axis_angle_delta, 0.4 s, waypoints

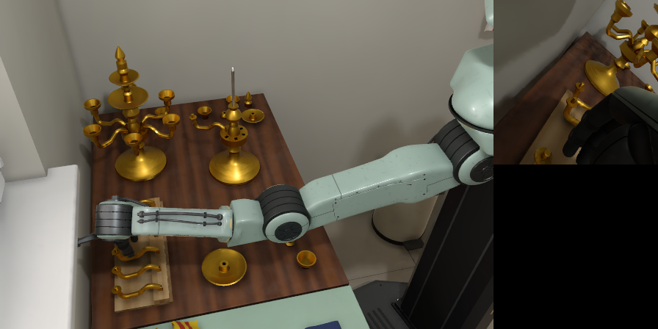R 763 -306 70, -6 1 -100, -23 -97 1, 23, tips 19 35 148, 31 77 150, 8 77 150, -13 48 79. Base. Camera 818 476 1009, -32 -66 -68, -90 43 0

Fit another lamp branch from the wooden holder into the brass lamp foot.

position: 0.1 0.0 -4.1; rotation: 0.87 -0.49 -0.05 0.5; gripper: 2.4; thumb: 0.0 -0.1 0.0; index: 0.0 0.0 0.0; ring: 0.0 0.0 -0.1
base: 0.0 0.0 0.0
